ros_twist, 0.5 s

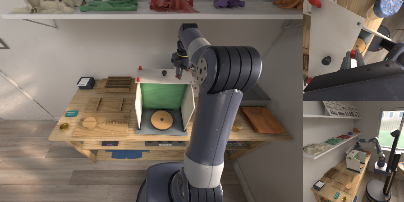R 562 -3 380, -2 -1 -100, -80 -60 2, 17. Base. Head 0 49. Camera 20 154 786, 66 0 -75, 0 -100 0

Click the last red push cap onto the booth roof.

twist: {linear: {x: 0.001, y: -0.122, z: -0.011}, angular: {x: 0.02, y: -0.03, z: -0.24}}
gripper: {position: 0.000}
cmd_vel: {linear: {x: 0.000, y: 0.000}, angular: {z: 0.000}}
head: {pan: 0.00, tilt: 0.00}
